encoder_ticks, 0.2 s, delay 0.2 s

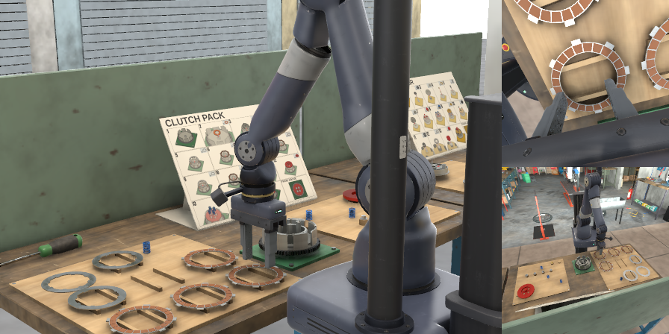R joints -22 25 123 0 31 105, 320 103 918, 0 0 -100, 99 12 0, 53. Torso joints 546. Base. Camera -747 916 1422, 78 -58 -23, -60 -80 -2
1803,2335,3449,2047,2406,3239,53,546,0,0,2048

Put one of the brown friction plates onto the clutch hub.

1800,2396,3442,2046,2353,3237,53,546,0,0,2048
